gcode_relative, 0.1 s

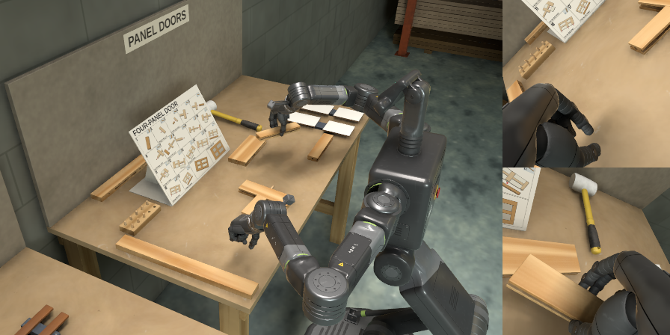R 531 -267 136, 0 0 -100, 81 -59 0, 32, tips 15 23 124, 24 69 125, 6 70 125, -10 43 56, -22 42 51. L 381 291 71, -1 -5 -100, -95 30 -1, 4, tips 15 -33 125, 16 -60 126, 7 -44 74, -10 -40 66, -22 -39 59. Base. Camera -106 1271 1100, 36 -74 -57, -89 -45 1

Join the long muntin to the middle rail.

T1 G91 G1 X-10.1 Y11.6 Z-7.8 A0.2 B0.1 C4.1 S17.4
T2 G91 G1 X9.6 Y-20.5 Z0.4 A-1.8 B0.4 C1.6 S3.9
